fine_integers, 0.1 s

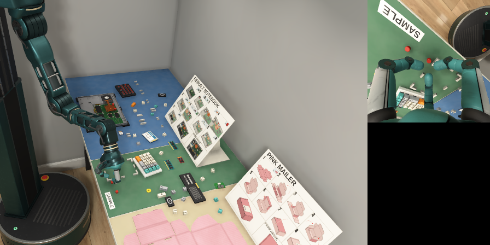R 478 -243 35, 0 0 -100, -61 79 0, 24, tips 0 -20 137, 17 10 136, -18 10 136. Base. Camera 730 -1209 1139, 1 79 -61, 99 9 14
47787,-24329,3508,10101,-29727,0,2395,0,-2029,13663,1723,995,13617,-1788,1032,13619,0,0,0

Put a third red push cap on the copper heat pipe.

47740,-24235,3054,10072,-29758,26,2421,0,-1966,13671,1699,996,13571,-1794,1043,13612,2,0,-1
